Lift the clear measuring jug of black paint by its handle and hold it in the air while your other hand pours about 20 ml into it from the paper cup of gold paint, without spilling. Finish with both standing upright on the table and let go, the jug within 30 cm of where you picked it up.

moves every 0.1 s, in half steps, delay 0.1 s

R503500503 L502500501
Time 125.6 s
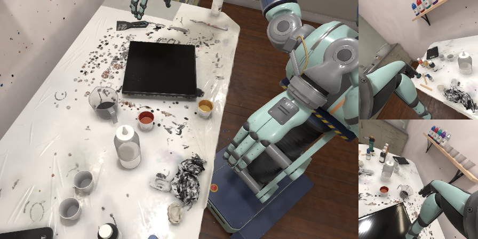C557 R494628438501600499420500441096t515488623i521606624m504606625r487607622e583592499 L548612312499600500580501559096t515512623i521394624m504394625r487393622e627585271

R502502499500498500500t500503501i500497501m500496500r500496500
R500506492500496500500t500507501i500493501m500493500r500493500
R493514483498490501500t500510501i500490501m500490500r500490500
R488522472498484501500t500511500i500490500m500490500r500490500
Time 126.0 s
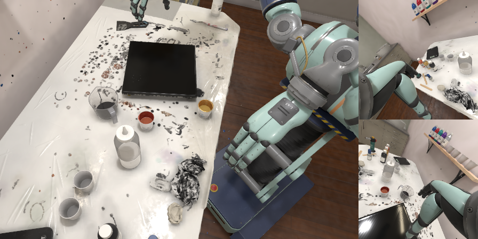C557 R494629436501600499421500439092t515493624i521600626m504601625r488601622e582593499 L548612312499600500580501559096t515512623i521394624m504394625r487393622e627585271

R482530461498478501500t500510500i500490500m500489500r500490500
R477538451499472502500t500510500i500490500m500489500r500490500
R475544445499468502500t500511500i500490500m500489500r500489500 L502498501
R477546442497466503500t500511500i500490500m500489500r500489500
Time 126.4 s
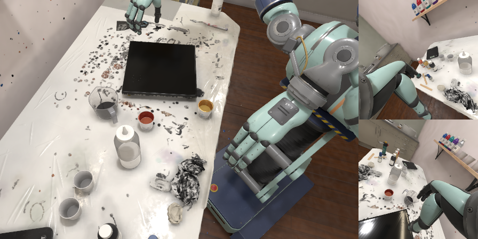C557 R489636427501600498434499425065t515506624i521586626m504587625r488588622e572599498 L548612312499600500580501559096t515512623i521394624m504394625r487393622e627585271

R479546444497464505500t500511500i500489500m500489500r500489500
R480546446499464504500t500510500i500489500m500489500r500489500
R481550451499466504500t500509500i500489500m500489500r500489500
R478552454497468505500t500508500i500495500m500495500r500495500
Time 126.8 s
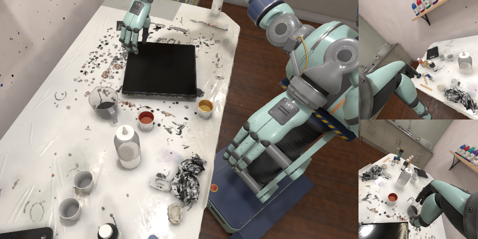C557 R483646413499600496456496410038t515520624i521573626m504573625r488573622e556612493 L549612312499600500580501559096t515512623i521394624m504394625r487393622e627585271

R478552452496466507500t500503500i500496500m500496500r500496500e413656426
R479554450498466507500t500503500e421638411
R480548447498466507500t500505499i500495499m500497499
R482548447498466507500t500501500i500499500m500499500
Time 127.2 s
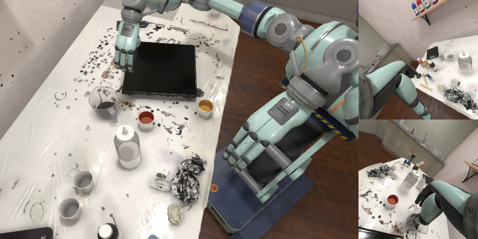C557 R476657402496600494480493402027t515525624i521567626m504567625r488568622e542636482 L548612312499600500580501559096t515512623i521394624m504394625r487393622e627585271

R481552449498466509500i500501500
R479554452498468509500t500499500m500501500
R480552454498468509500 L503498503
R481552456498468509500
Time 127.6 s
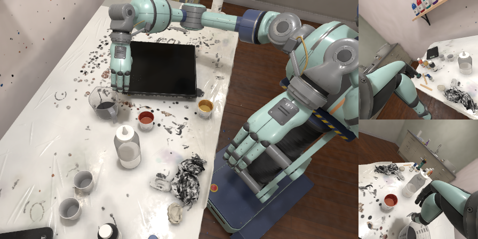C557 R471669390493599491506492401026t515526624i521567625m504567625r488568622e533649467 L548612312499600500580501559096t515512623i521394624m504394625r487393622e627585271

R484546461498472509500
R486536469498478509500
R490524480498486507500
R497516488499490502500
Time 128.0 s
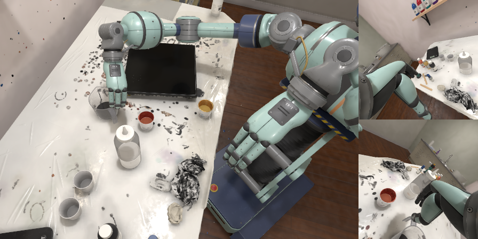C557 R467678381489599488526491404026t515526624i521567625m504567625r488568622e529654455 L548612312499600500580501559096t515512623i521394624m504394625r487393622e627585271

R501508496
R502502499
hold
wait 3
R506498505
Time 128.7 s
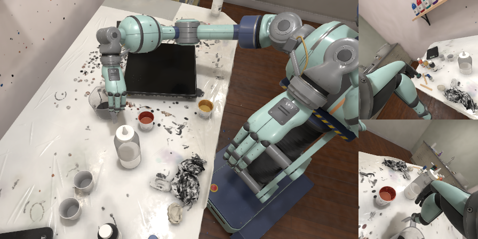C557 R466680380489599488529491405026t515526624i521567625m504567625r488568622e528655452 L548612312499600500580501559096t515512623i521394624m504394625r487393622e627585271

R506496505
hold
hold
hold
R504510499499500502500
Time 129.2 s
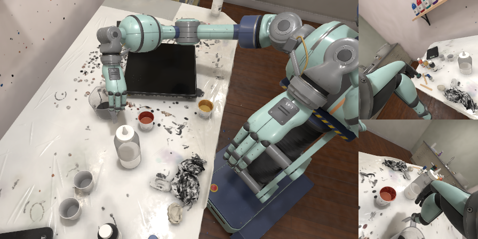C557 R467679380489599488529491405026t515526624i521567625m504567625r488568622e528655453 L549612312499600500580501559096t515512623i521394624m504394625r487393622e627585271

R503522497
R505540494
R504554493
R502552491500502500500
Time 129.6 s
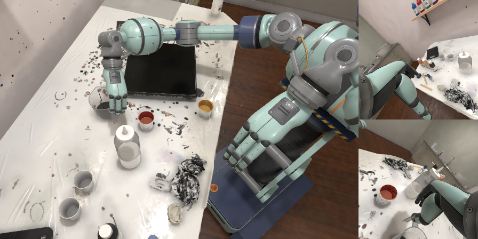C557 R467684379488598487529491405026t515526624i521567625m504567625r488568622e529657453 L549612312499600500580501559096t515512623i521394624m504394625r487393622e627585271

R495540489500506500500
R490522486500512500500
R485506484500516500500
R480498483501518502500
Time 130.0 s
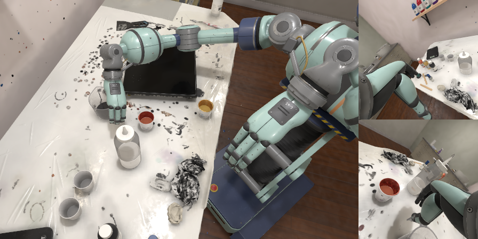C557 R465694376488598488525491403026t515526624i521567625m504567625r488568622e530661450 L548612312499600500580501559096t515512623i521394624m504394625r487393622e627585271

R478496483501518502500
R476496484498518501500
R475498487498516501500
R473498487500516500500
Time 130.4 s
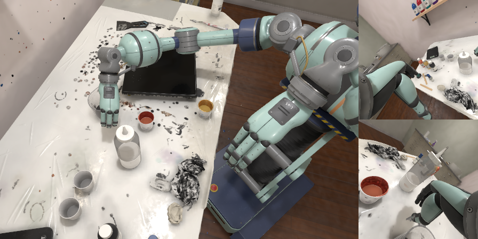C557 R460693372486598490512491401026t515526624i521567625m504567625r488568622e528661447 L549612312499600500580501559096t515512623i521394624m504394625r487393622e627585271

R474498489500518500500
R472498492501518502500
R471498494499518502500
R472498498498518501500
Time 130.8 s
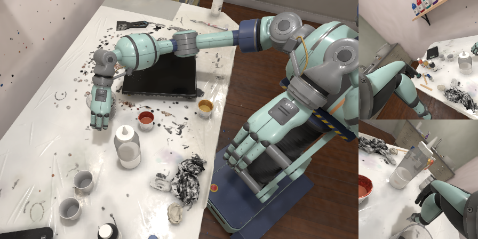C557 R453693370485598492499492400026t515526624i521567625m504567625r488568622e527660442 L548612312499600500580501559096t515512623i521394624m504394625r487393622e627585271

R471496500500518500500
R471496500500518500500
R471498502498518501500
R473498506501516502500
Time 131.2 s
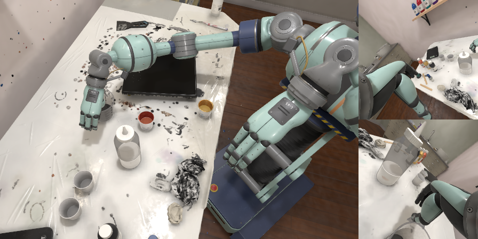C557 R446693369484599494485491401026t515526624i521567625m504567625r488568622e525659438 L548612312499600500580501559096t515512623i521394624m504394625r487393622e627585271

R473498508501518502500
R474498510498518501500
R474498512498518501500
R475496514500518500500
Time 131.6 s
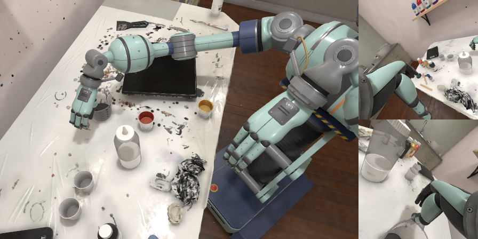C557 R439693370483598496473491404026t515527624i521567625m504567625r488568622e524657434 L549612312499600500580501559096t515512623i521394624m504394625r487393622e627585271

R477498515500516500500
R488498510501510502500
hold
hold
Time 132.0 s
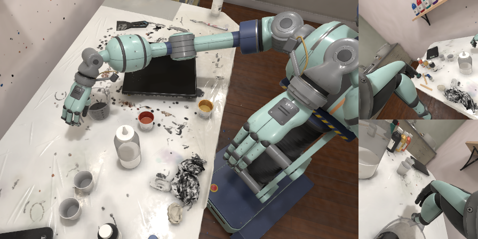C557 R433693372483598498462491408026t515527624i521567625m504567625r488568622e523655432 L548612312499600500580501559096t515512623i521394624m504394625r487393622e627585271

hold
hold
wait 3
R493496511498508499500
R480496518498516499500
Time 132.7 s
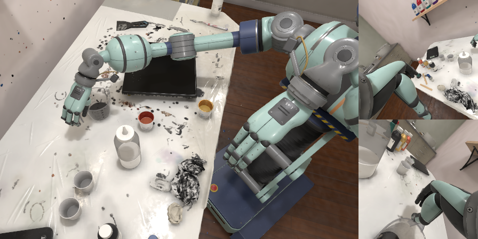C557 R433693372482598498462491408026t515527624i521567625m504567625r488568622e523655432 L549612312499600500580501559096t515512623i521394624m504394625r487393622e627585271

R477498521500518500500
R482498524500518500500
R485496527500518500500
R486496529500518500500
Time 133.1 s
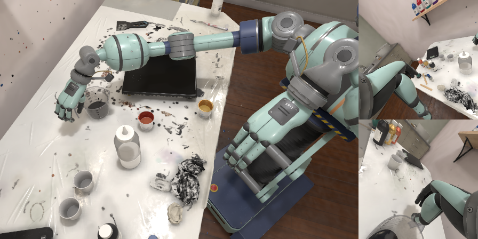C557 R427693377483599500450491414026t515527624i521567625m504567625r488568622e522653430 L548612312499600500580501559096t515512623i521394624m504394625r487393622e627585271

R488496529500518500500
R490498530501518502500
R490498530499518502500
R493500531500516500500
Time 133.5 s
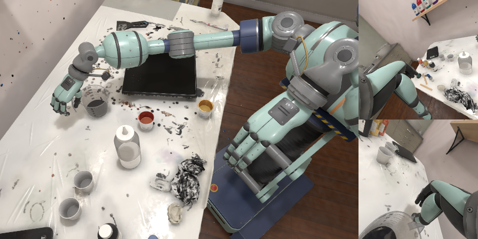C557 R422693383483599502439491421026t515527624i521567625m504567625r488568622e522651431 L548612312499600500580501559096t515512623i521394624m504394625r487393622e627585271

R495498533500516500500
R500498534500518500500
R501498533498518501500
R502498535500518500500
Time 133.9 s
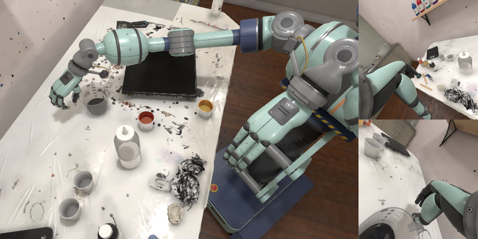C557 R420693389484599504429492430026t515527624i521567625m504567625r488568622e522651433 L548612312499600500580501559096t515512623i521394624m504394625r487393622e627585271

R502498535500518500500e498488494
R504498534501518502500
R505496532499516502500
R509496524498512501500
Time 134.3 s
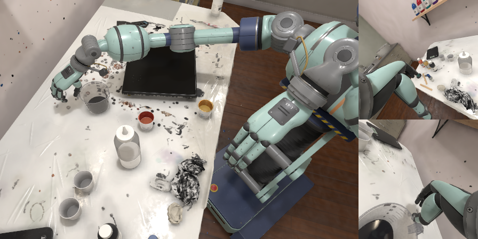C557 R419693397484598507420491440026t515527624i521567625m504567625r488568622e523651438 L548612312499600500580501559096t515512623i521394624m504394625r487393622e627585271

R508494519500510500500
R506490515500508500500
R507480504
R508466498500502500500
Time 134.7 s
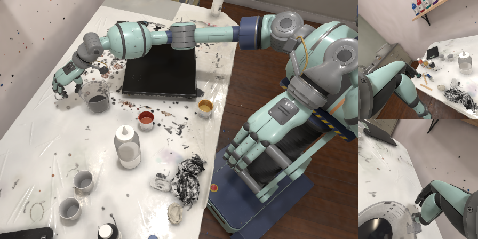C557 R419692400485599508417491446026t515527624i521567625m504567625r488568622e524652442 L548612312499600500580501559096t515512623i521394624m504394625r487393622e627585271

R509452495
R512444497
R510454499
R508470500
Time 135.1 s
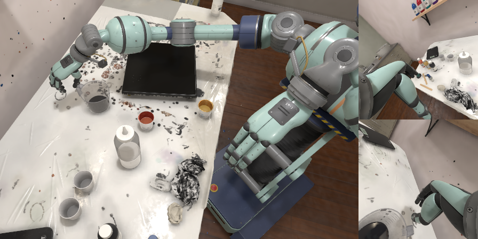C557 R420682399485598508416491446026t515527624i521567625m504567625r488568622e523649443 L549612312499600500580501559096t515512623i521394624m504394625r487393622e627585271

R506486500
hold
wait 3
Lr500502500
Li501500500m501500500r500520501
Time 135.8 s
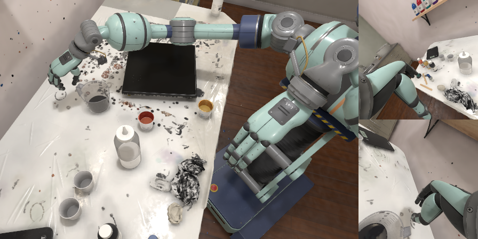C557 R420680398485599508416491446026t515527624i521567625m504567625r488568622e523647443 L549612312499600500580501559096t515512623i521394624m504394625r487393622e627585271

Li502500500r501552487
Li502500500m502500500r502562457
Lr502540448
Lr502513462
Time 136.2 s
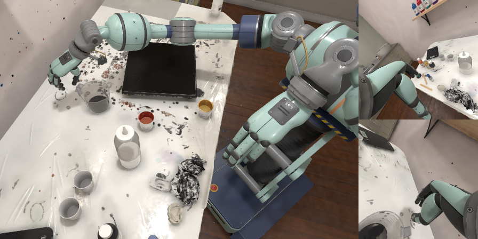C557 R420680398485599508416491446026t515527624i521567625m504567625r488568622e523647443 L548612312499600500580501559096t515512623i523395624m506394625r489456593e627585271

Lr501501487
Lr500500495
L503500503t500498500i500505501m500502500
R506498505496500499500 L502504508502502501500t500495501i500508501m500505500
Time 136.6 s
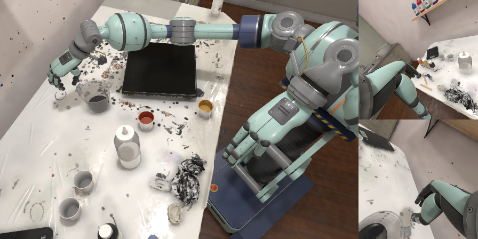C557 R420680398485599508416491446026t515527624i521567625m504567625r488568622e523647443 L548612312499600500580501560096t515512623i523395624m506394625r490460568e627585271

R504496505493502498500 L503512516505504503500t500492501i501510501m500508500r500500499
R504496507488502495500 L502524527507506504500t500491501i501510500m500510500
R504496507481504493500 L503538539512508507500t500490500i500504500m500511500
R503496512474506491500 L503552551517512509500t500495500i500504500m500505500
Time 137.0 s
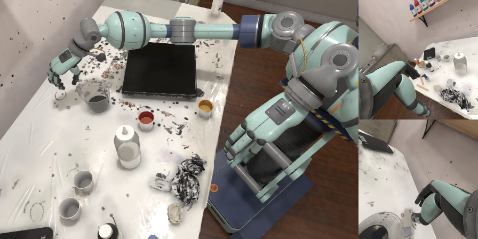C557 R420679399488599501416490447026t515527624i521567625m504567625r488568622e523647443 L548617316497600504582500557081t515502624i524408626m506404625r490460566e627587270

R505494515469506488500 L504562562522514510500t500495500m500505500
R507492517469508486500 L503568566524514512500t500496500i500503500m500502500
R508492519467510487500 L502572568526516511500t500488500i500505500m500506499r500500498
R510492520467510489500 L501574566526516511500t500498500i500501500m500501500r500500499e484574482
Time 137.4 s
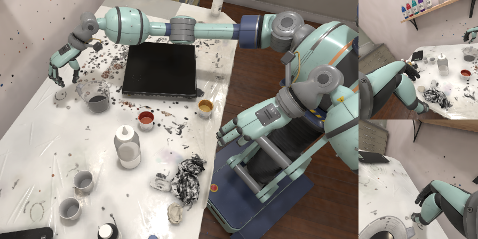C557 R420678401496598480412487455026t515527624i521567625m504567625r488568622e523647443 L548631330490597521588498548070t515495624i524411626m506410625r490460566e624597266

R511494524469510488500 L502576564526516511500t500502500i500499500r500500501e489576483
R511494524469512486500 L502578562526516509500r500500501
R513498523467512487500 L502580562528516508500t500503500
R514502525469514488500 L501580560528516510500
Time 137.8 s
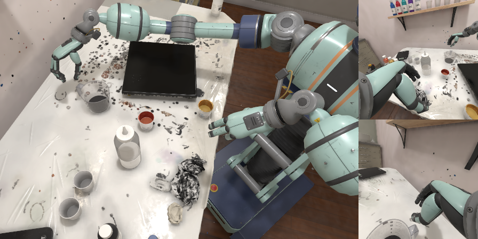C557 R421676405503590457407487465026t515527624i521567625m504567625r488568622e523647446 L548647344488590541593497536069t515495624i524411626m506411625r490460566e621611263

R514506527470516490500 L501580560528516510500
R515508529470516490500 L503582558529516508500
R515512529469516488500 L503584558529516508500e509608503
R515516529470516490500 L500586556529514508500e512606511
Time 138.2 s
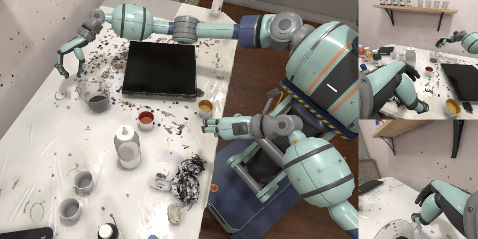C557 R423678410504578437403488479026t515527624i521567625m504567625r488568622e526652451 L548665358489578561597496523070t515496624i524411626m506411625r490460566e619634263

R515522531470518490500 L500584556529514508500
R514526533471520492500 L502584556529514508500
R514530533471520492500 L503582553527514507500
R515536531472518492500 L503570545525510505500
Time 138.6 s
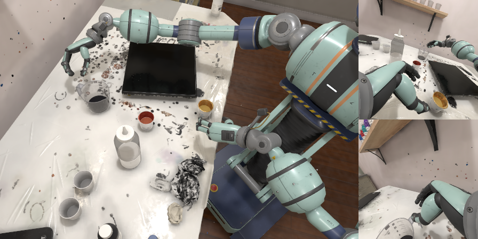C557 R424683416499562421400493495026t515527624i521567625m504567625r488568622e531659456 L548683370493562578599498511070t515496624i524411626m506411625r490460566e622657267

R515540531473518493500 L502554535520508504500
R512538528477518494500 L501538525514506504500
R511532522482514495500 L503522516509504502500
R511522516487510498500
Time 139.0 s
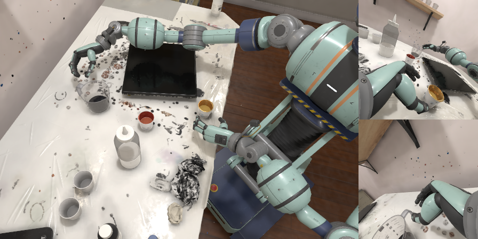C557 R425691422491546412400499509026t515527624i521567625m504567625r488568622e537667459 L547693377496551586600500505070t515496624i524411626m506411625r490460566e626671272

R509512510492506500500 L503502503
R507506504
hold
hold
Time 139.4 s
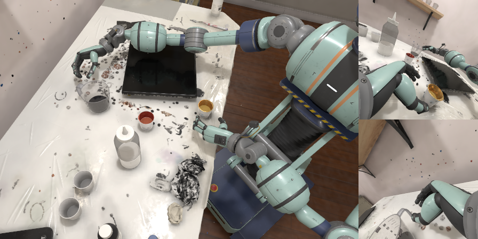C557 R426693423488542410401499513026t515527624i521567625m504567625r488568622e539670459 L547694377496550587600500505070t515496624i524411626m506411625r490460566e626672273

hold
hold
hold
L506498505
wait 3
